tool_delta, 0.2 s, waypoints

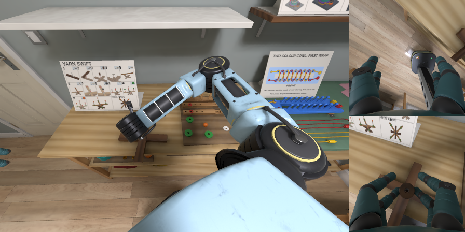R -172 449 321, -24 76 60, 93 -1 38, 43, tips 19 -29 131, 19 30 131, -19 21 132, -19 -21 131. L -497 302 70, 0 100 0, 80 0 60, 112, tips 19 66 131, 19 -66 131, -19 -66 131, -19 66 131. Base. Head -37 51. Camera 584, 0 77 63, 100 0 0

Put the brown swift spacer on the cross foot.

R495500505500500500501t500500500i500499499m500491498r500510497 L500500500500500500500 B500500500
